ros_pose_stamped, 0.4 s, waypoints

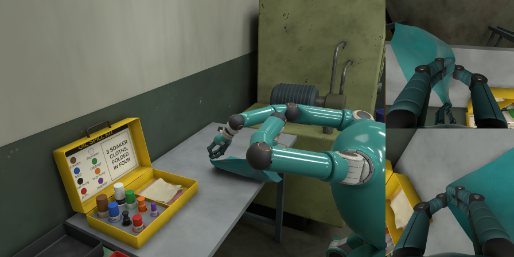R 686 136 962, 57 1 -82, -53 -76 -37, 0, tips 0 -1 144, 12 1 146, -12 4 147. L 420 135 964, 23 0 -97, 0 100 0, 0, tips 0 3 144, 12 0 145, -12 -4 147. Base. Camera 11 1312 1643, 51 -78 -37, -84 -53 -6
right_pose: {position: {x: 0.6855, y: 0.1364, z: 0.9624}, orientation: {x: -0.895, y: 0.331, z: -0.279, w: 0.106}}
right_gripper: {position: 0.0000}
right_thumb: {thumb_x: 0.0000, thumb_y: -0.0013, thumb_z: 0.1443}
right_index: {index_x: 0.0115, index_y: 0.0006, index_z: 0.1461}
right_middle: {middle_x: -0.0115, middle_y: 0.0041, middle_z: 0.1471}
left_pose: {position: {x: 0.4204, y: 0.1352, z: 0.9640}, orientation: {x: -0.002, y: 0.993, z: -0.002, w: 0.115}}
left_gripper: {position: 0.0000}
left_thumb: {thumb_x: 0.0000, thumb_y: 0.0025, thumb_z: 0.1436}
left_index: {index_x: 0.0115, index_y: 0.0000, index_z: 0.1453}
left_middle: {middle_x: -0.0115, middle_y: -0.0042, middle_z: 0.1470}
base: {forward: 0.0000, left: 0.0000, turn_left: 0.000}

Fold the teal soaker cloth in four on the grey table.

right_pose: {position: {x: 0.6855, y: 0.1702, z: 0.9599}, orientation: {x: -0.889, y: 0.349, z: -0.277, w: 0.108}}
right_gripper: {position: 0.0002}
right_thumb: {thumb_x: 0.0000, thumb_y: 0.0283, thumb_z: 0.1226}
right_index: {index_x: 0.0115, index_y: -0.0221, index_z: 0.1316}
right_middle: {middle_x: -0.0115, middle_y: -0.0232, middle_z: 0.1311}
left_pose: {position: {x: 0.4206, y: 0.1693, z: 0.9625}, orientation: {x: -0.003, y: 0.993, z: -0.002, w: 0.114}}
left_thumb: {thumb_x: 0.0000, thumb_y: -0.0255, thumb_z: 0.1234}
left_index: {index_x: 0.0115, index_y: 0.0231, index_z: 0.1312}
left_middle: {middle_x: -0.0115, middle_y: 0.0213, middle_z: 0.1315}
